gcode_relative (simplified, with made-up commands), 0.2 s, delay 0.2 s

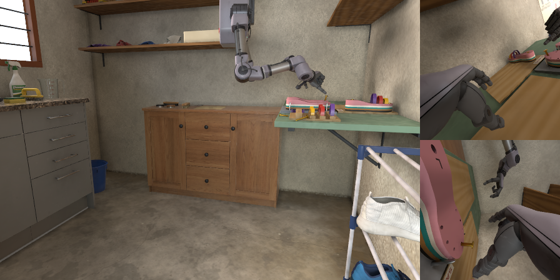R 529 -197 991, 77 20 -61, 3 94 35, 70, tips 15 -11 123, 26 104 125, 5 43 74, -11 40 66, -27 38 59. L 551 160 1006, 25 -32 -92, -78 49 -38, 74, tips 15 -2 125, 25 -91 126, 5 -91 125, -11 -40 66, -27 -38 59. Base. Camera 77 -1920 1049, -12 97 -22, 99 12 0

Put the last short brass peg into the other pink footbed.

T1 G91 G1 X0.0 Y0.0 Z4.0 A0.0 B0.0 C0.0 S60.3
T1 M100 (thumb) 0.9 9.7 1.7
T1 M100 (index) 0.1 -5.3 0.9
T2 G91 G1 X0.0 Y0.0 Z0.0 A0.0 B0.0 C0.0 S74.2
